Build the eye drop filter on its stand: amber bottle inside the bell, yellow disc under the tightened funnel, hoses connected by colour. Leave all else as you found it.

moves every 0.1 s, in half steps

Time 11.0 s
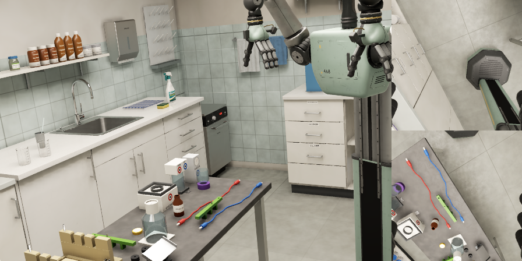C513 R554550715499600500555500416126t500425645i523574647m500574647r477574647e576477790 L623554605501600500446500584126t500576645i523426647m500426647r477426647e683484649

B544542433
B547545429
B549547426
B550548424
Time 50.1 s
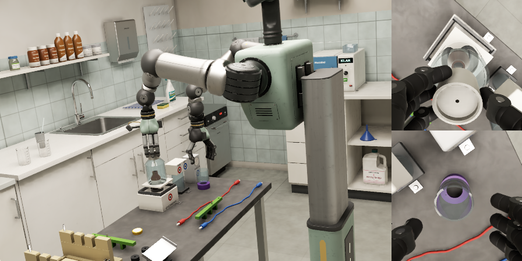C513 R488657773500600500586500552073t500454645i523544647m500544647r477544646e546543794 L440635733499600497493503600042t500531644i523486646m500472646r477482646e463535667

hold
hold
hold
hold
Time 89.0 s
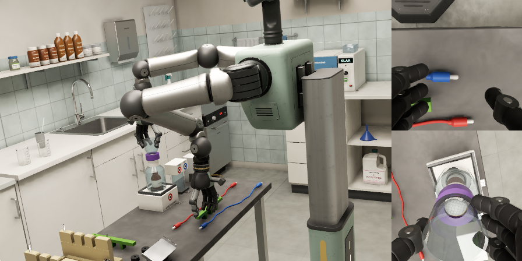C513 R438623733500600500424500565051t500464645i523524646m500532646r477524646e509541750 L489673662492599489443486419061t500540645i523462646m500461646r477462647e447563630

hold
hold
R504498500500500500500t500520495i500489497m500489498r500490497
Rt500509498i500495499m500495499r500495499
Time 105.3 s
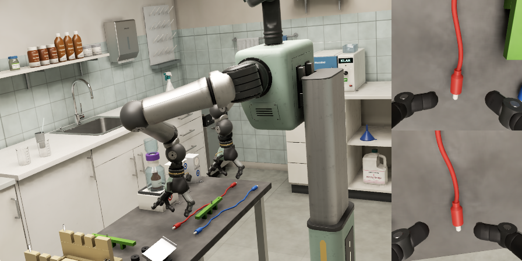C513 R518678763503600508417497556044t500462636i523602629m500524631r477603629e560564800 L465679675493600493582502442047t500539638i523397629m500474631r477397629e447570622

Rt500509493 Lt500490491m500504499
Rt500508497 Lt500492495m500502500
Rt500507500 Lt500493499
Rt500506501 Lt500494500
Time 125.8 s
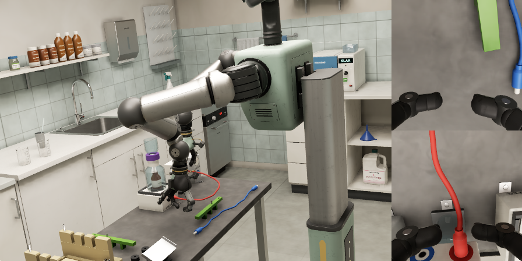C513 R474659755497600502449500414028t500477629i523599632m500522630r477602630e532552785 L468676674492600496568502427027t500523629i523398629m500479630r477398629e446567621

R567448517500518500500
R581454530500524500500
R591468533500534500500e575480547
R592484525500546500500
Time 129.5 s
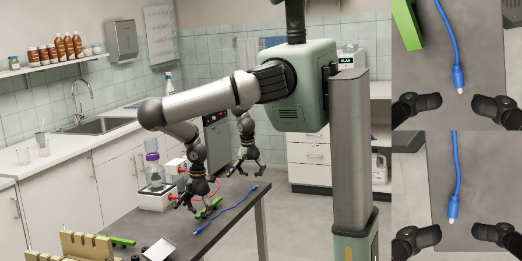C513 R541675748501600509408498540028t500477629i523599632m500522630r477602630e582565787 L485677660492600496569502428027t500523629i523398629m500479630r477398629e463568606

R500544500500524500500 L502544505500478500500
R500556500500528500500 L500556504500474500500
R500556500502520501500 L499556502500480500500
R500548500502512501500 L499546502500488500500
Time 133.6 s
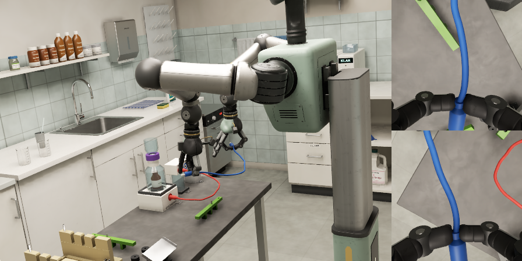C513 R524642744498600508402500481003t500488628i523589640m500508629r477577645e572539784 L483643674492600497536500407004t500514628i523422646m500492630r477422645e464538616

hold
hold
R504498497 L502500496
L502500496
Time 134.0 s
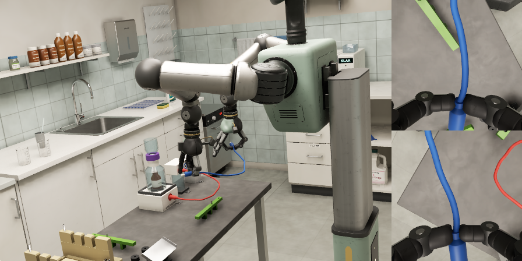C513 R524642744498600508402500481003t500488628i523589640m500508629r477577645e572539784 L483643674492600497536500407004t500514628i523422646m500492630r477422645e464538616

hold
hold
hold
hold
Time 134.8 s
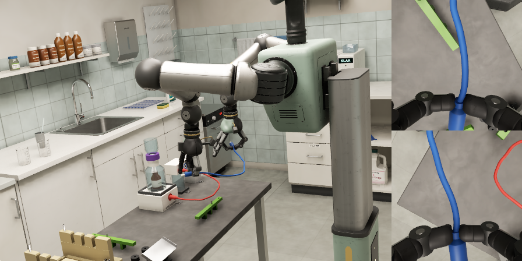C513 R524642744498600508402500481003t500488628i523589640m500508629r477577645e572539784 L483643674492600497536500407004t500514628i523422646m500492630r477422645e464538616

hold
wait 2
B501498499
B507490493
B515478484
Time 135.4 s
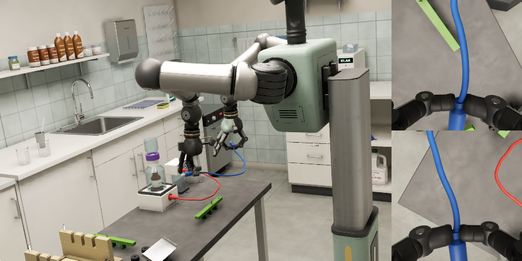C513 R524641745498600509402500482003t500488628i523589640m500508629r477577645e573539786 L483643676492600498535501406004t500514628i523422646m500492630r477422645e464538619

L503500508498500499500 B523467476
L503500517 B528460471
B529459471
B525465475
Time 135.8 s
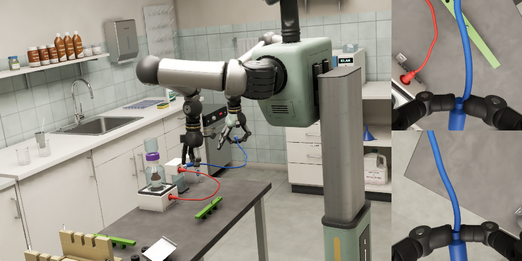C513 R531643772499600508401500490003t500488628i523589640m500508629r477577645e583540807 L484644707492600497527499404004t500514628i523422646m500492630r477422645e461538650

B517476483
B506491493
R500488473
hold
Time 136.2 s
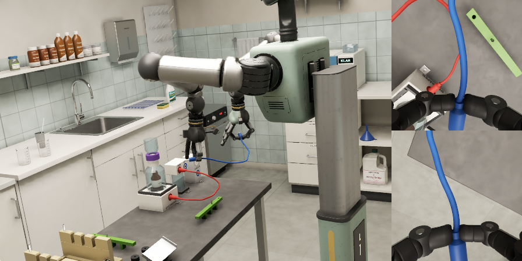C513 R535642782499600508400500493003t500488628i523589640m500508629r477577645e586539814 L486643718492600497524499403004t500514628i523422646m500492630r477422645e460538660

hold
hold
hold
hold
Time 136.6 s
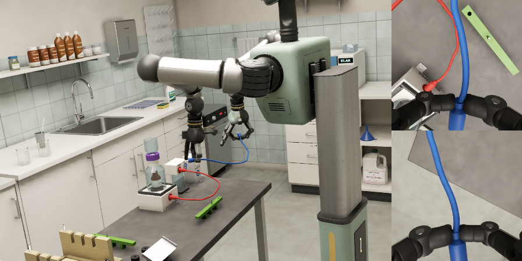C513 R534642779499600509400500493003t500488628i523589640m500508629r477577645e587539814 L485643715492600498524500403004t500514628i523422646m500492630r477422645e460538661

hold
hold
hold
hold
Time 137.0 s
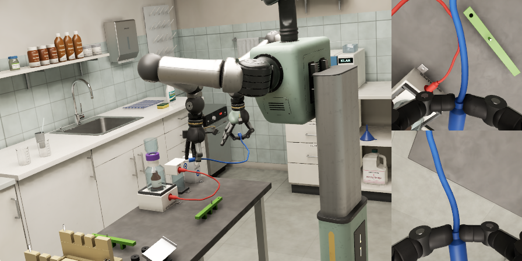C513 R535642780499600509400500493003t500488628i523589640m500508629r477577645e587539814 L486643716492600498524500403004t500514628i523422646m500492630r477422645e460538661

hold
hold
R502500501
hold
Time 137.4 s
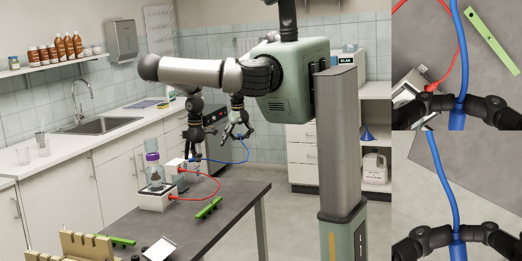C513 R534642780499600508400500493003t500488628i523589640m500508629r477577645e587539814 L485643716492600497524500403004t500514628i523422646m500492630r477422645e460538661

hold
R495506497500494500500 L500498496
R485518499500488500500 L497498496500502500500
R470532501500480500500 L495498497
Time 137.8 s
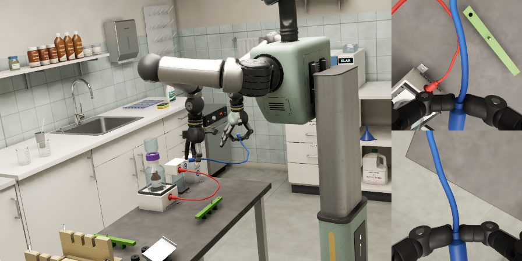C513 R533644780499600508401500488003t500488628i523589640m500508629r477577645e586540814 L485643716492600498524500403004t500514628i523422646m500492630r477422645e460538661

R459542502500474500500 L493500497500504500500
R454546504500468500500 L491500496500504500500
R450550502499466502500 L491498496500504500500
R451550501499466502500 L489498495502506501500
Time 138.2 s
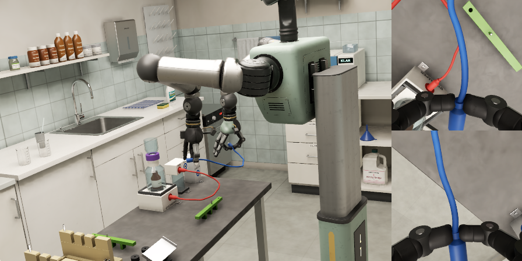C513 R522654781498600508406500466003t500488628i523589640m500508629r477577645e577546811 L483643716492600498521499402004t500514628i523422646m500492630r477422645e460538659

R451550501500466500500e454526480 L490498493502506501500
R450550502500466500500e451522476 L488498492500506500500
R450550502499466502500 L487500494500508500500
R451552505499466502500 L488500497500506500500
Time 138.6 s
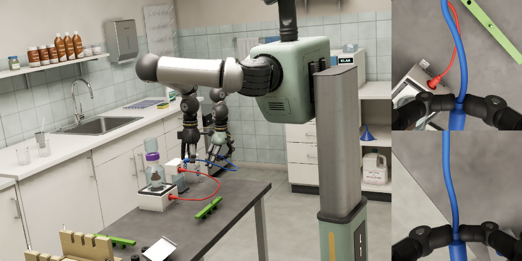C513 R511666782496600506418500443003t500488628i523589640m500508629r477577645e568552807 L480643715491600499516500401004t500514628i523422646m500492630r477422645e459537657

R453554506499466502500 L491498496500506500500
R456554508500466500500 L493498497
R458552509502466501500e467550473 L495498497500504500500
R463548507501470503500 L495498497
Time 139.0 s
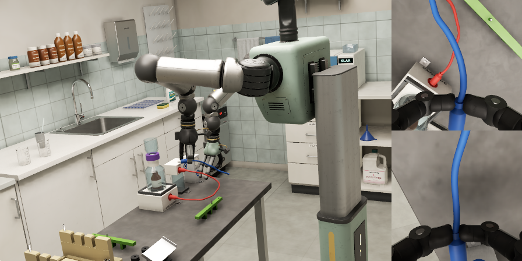C513 R502677784495600505433501426003t500488628i523589640m500508629r477577645e560561801 L478643714492600499513500401004t500514628i523422646m500492630r477422645e459538655

R471542508499474502500 L495498496502502501500
R480528508500482500500 L497498496502502501500
R491520505500488500500 L499498497500502500500
R497510501
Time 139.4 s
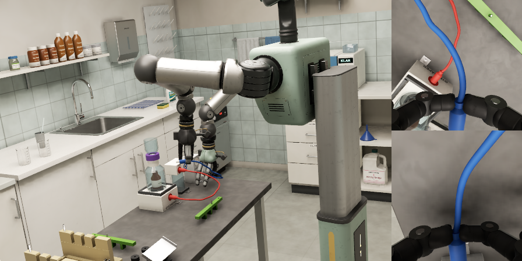C513 R495686786495600504447500415003t500488628i523589640m500508629r477577645e556566797 L476643714491600500511500401004t500514628i523422646m500492630r477422645e458538654

hold
hold
hold
hold
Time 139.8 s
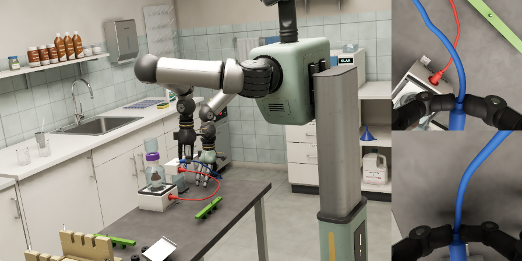C513 R495686786494600504448500415003t500488628i523589640m500508629r477577645e556566797 L477643714491600499511500401004t500514628i523422646m500492630r477422645e458538654

hold
R504498502
L502498501
R504498502
hold
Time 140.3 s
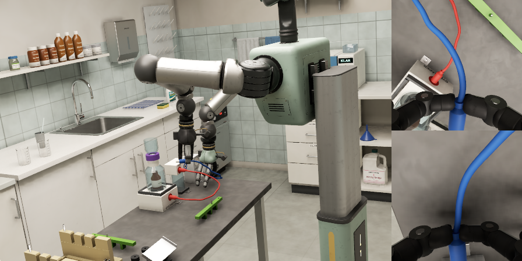C513 R495686786494600504448500415003t500488628i523589640m500508629r477577645e556566797 L476643714491600499511500401004t500514628i523422646m500492630r477422645e458538654

hold
hold
R493496501500496500500
R485492504499494502500 L503498499
R483492507501494503500
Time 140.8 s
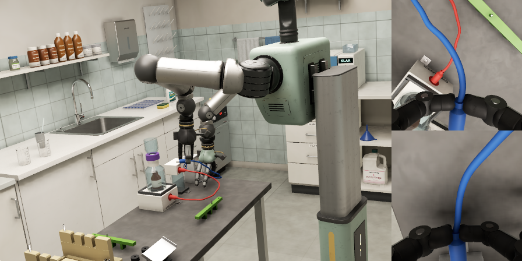C513 R494686787494600503450500414003t500488628i523589640m500508629r477577645e555566796 L476643714491600499511500401004t500514628i523422646m500492630r477422645e458538654

R484494510
R488498507
R491498505
R494494504
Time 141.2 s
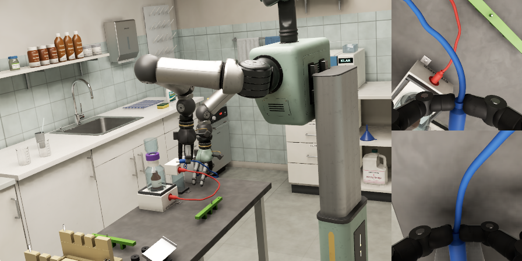C513 R490685789493600504451500413003t500488628i523589640m500508629r477577645e554566795 L476643714491600499511500401004t500514628i523422646m500492630r477422645e458538654

R496490503
R494488504
R491488505
R491488505
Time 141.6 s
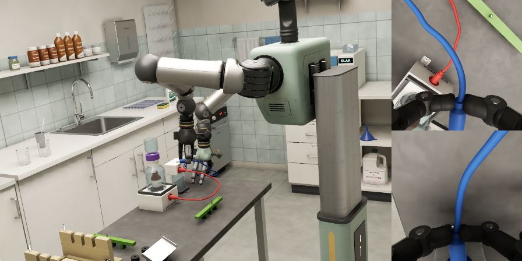C513 R490684789494600504451500413003t500488628i523589640m500508629r477577645e553566795 L477643714491600499511500401004t500514628i523422646m500492630r477422645e459538654

R490488506
R490490506
hold
Rm500467470
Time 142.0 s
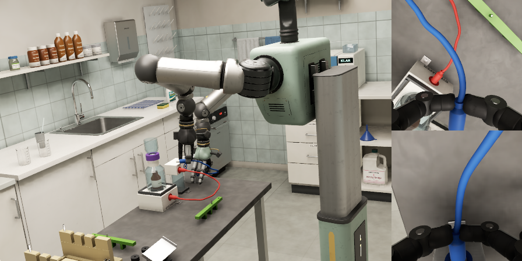C513 R489683789494600503451500413003t500488628i523589640m500508629r477577645e553565795 L477643714491600499511500401004t500514628i523422646m500492630r477422645e459538654

hold
hold
R494496504
R494498504
R490498506
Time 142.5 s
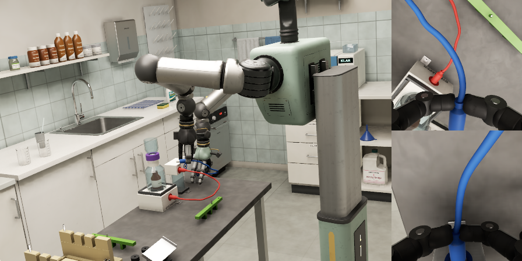C513 R489683789494600503451500413003t500488628i523589640m500508629r477577645e553566794 L477643714491600499511500401004t500514628i523422646m500492630r477422645e459538654

R484496510
R479494512
R473494514
R470492516
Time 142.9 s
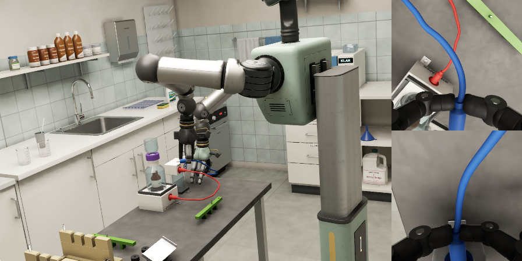C513 R488683790494600503451500413003t500488628i523589640m500508629r477577645e552566793 L477643714491600500511500401004t500514628i523422646m500492630r477422645e459538654

R473494514
R471492515501500503500
R470492516
hold
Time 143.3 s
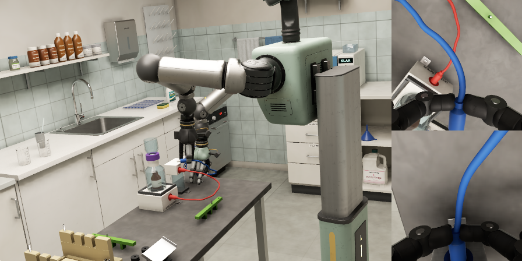C513 R488683790495600503451500413003t500488628i523589640m500509629r477577645e551567792 L477643714491600500511501401004t500514628i523422646m500492630r477422645e459538654

hold
R479492512
R488492507
R495494502
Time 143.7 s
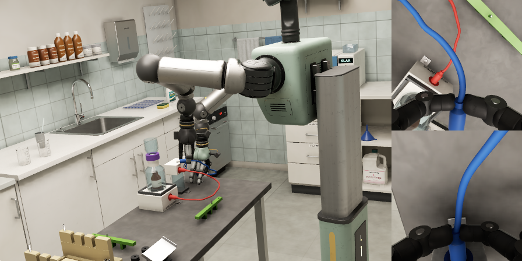C513 R488683790494600503451500413003t500488628i523589640m500508629r477577645e552567793 L477643714491600499511500401004t500514628i523422646m500492630r477422645e459538654

R501494498e502488501
R504494495
R504494495
R504494495
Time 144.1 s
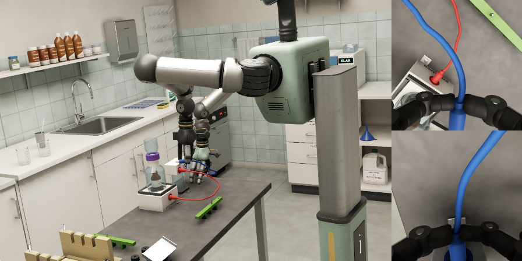C513 R488683790493600504451500413003t500488628i523589640m500508629r477577645e552565794 L476644714492600499511500401004t500514628i523422646m500492630r477422645e458538654

hold
hold
hold
R504498497
hold
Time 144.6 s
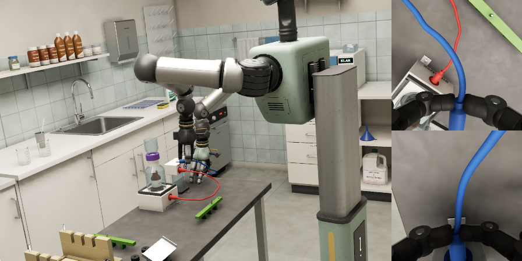C513 R488683790494600503451500413003t500488628i523589640m500508629r477577645e552565794 L476643714491600499511500401004t500514628i523422646m500492630r477422645e458537654

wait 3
Rt500518487i500502498m500472477r500505498
Rt500506495i500506495m500488492r500515492
Rt500495500i500513490m500505500r500519489
Rt500493501i500513490m500509501r500517489
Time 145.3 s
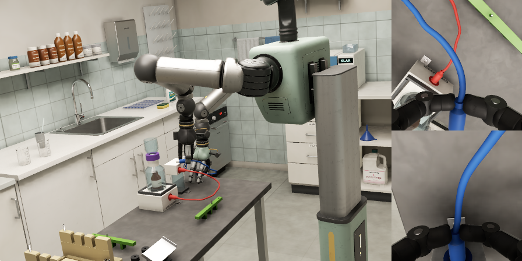C513 R488683790494600503451500413007t500486628i523597634m500510630r477592637e552565794 L476643714491600499511500401004t500514628i523422646m500492630r477422645e458537654

Rt500493501m500510501r500513490
Rr500508493
Rt500498501m500502501
R503496499
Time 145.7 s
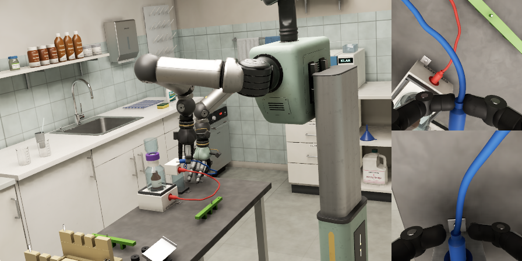C513 R488683790494600503451500413020t500480629i523602629m500518631r477602629e552565794 L477643714491600499511500401004t500514628i523422646m500492630r477422645e458537654

R509484495t500501500m500499500
R517470493
R524452492
R529434494500504500500 L504498500500502500500
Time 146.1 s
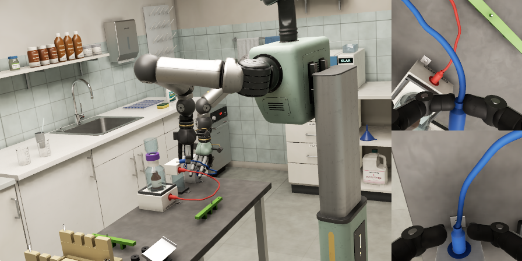C513 R491677789493600504451500413019t500481629i523602629m500517631r477602629e555561797 L476643714491600499511500401004t500514628i523422646m500492630r477422645e458537654

R541422502500508500500 L506504510500506500500
R555418511500510500500e552444540 L512512526498510499500
R568420520500512500500e564444542 L521522548494516499500
R576428526500512500500e570450538 L531528568493522501500
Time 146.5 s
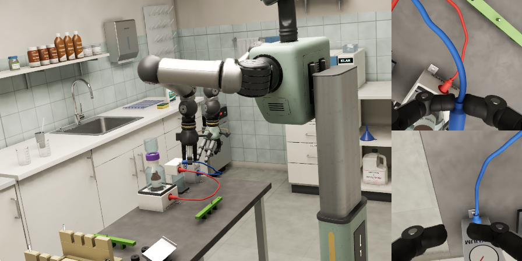C513 R504658791493600505444500417018t500481629i523602629m500517631r477602629e568548807 L479647722492600497501497400004t500514628i523422646m500492630r477422645e460539662

R578434531500512500500 L541532580493526501500
R584438534500512500500 L547536583491528500500
R582440533500512500500 L547534583491530500500t500488493i500500499m500519487e558526606
R582442533500512500500 L544536584492530503500t500489494m500518489e568528604
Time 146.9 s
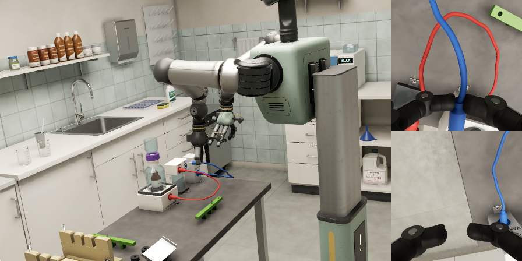C513 R522645799492600506437499423018t500481629i523602629m500517631r477602629e588540814 L489655741491599492479490403004t500514628i523423645m500492630r477422645e470545685

R576444530501512498500 L533540583492530503500t500488493m500519487e573532597
R567450528501510498500 L518544582492528503500t500485491m500522484e581538590
R549464519499508497500 L495544571495526502500t500483489m500526480e572538571
R532476511499506497500 L477540558495522502500t500481487m500528476e564548551
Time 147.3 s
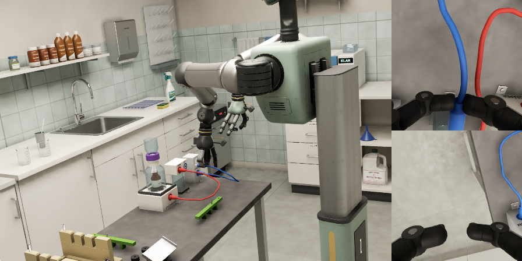C513 R535636805493600506431499427018t500481629i523602629m500517631r477602629e605535817 L491665758487598488460484410003t500513628i523422645m500492630r477422645e487553704

R513484504 L468528538496518503500t500479485m500531473e546546533
L473518518499512502500t500479484m500532471
L482508505t500478483m500533469
L494500499502502501500
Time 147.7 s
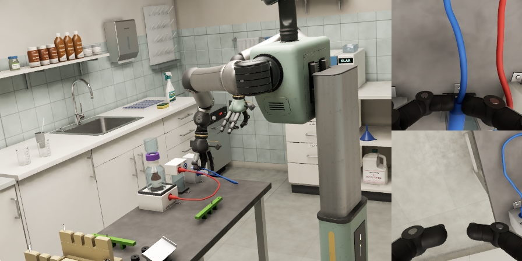C513 R536634806494600506431500428018t500481629i523602629m500517631r477602629e607535817 L486669762485598487454482413002t500512628i523422645m500492630r477422645e493559708

Lt500478484m500533470
R504498497
hold
hold
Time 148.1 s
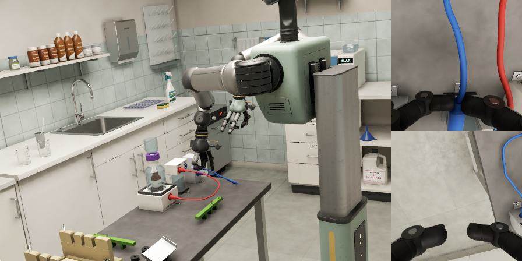C513 R536634806494600506431500428018t500481629i523602629m500517631r477602629e607535817 L486669763485598488453482413002t500512628i523422645m500492630r477422645e493559708

R498498495
R496496494 L499500493
L499498493
R500498496
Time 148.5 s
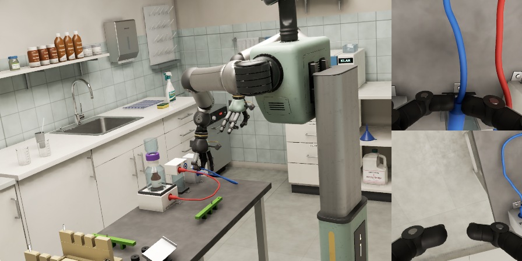C513 R536634806494600506431500428018t500481629i523602629m500517631r477602629e606535817 L486669762485598488453482413002t500512628i523422645m500492630r477422645e493559708

L500498496
hold
L499498497
L494494499501500503500
L484490501
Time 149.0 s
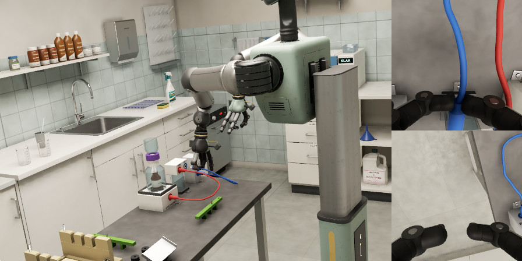C513 R536634806494600506431500428018t500481629i523602629m500517631r477602629e606535817 L485669762485598488453482413002t500512628i523422645m500492630r477422645e493559708

L480492506501498503500
L479494507504498502500
L482498505
L485498504
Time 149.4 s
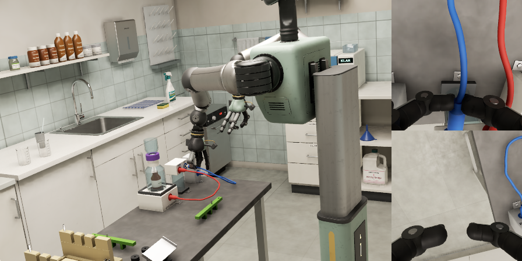C513 R536634806494600506431500428018t500481629i523602629m500517631r477602629e606535817 L480668765483598489454483413002t500512628i523422645m500492630r477422645e493559708

L490498502
L490494502
L491494500e508516506
L488494501e508518506
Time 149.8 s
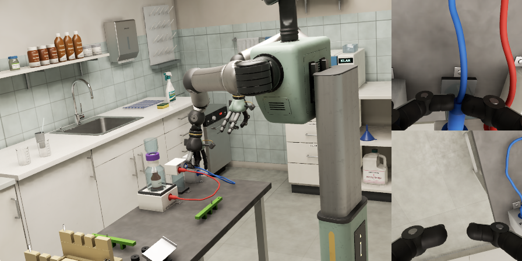C513 R536634805494600506431500428018t500481629i523602629m500517631r477602629e606535817 L479667766483598489454483413002t500512628i523422645m500492630r477422645e494560708

L488496501e508512506
hold
hold
hold
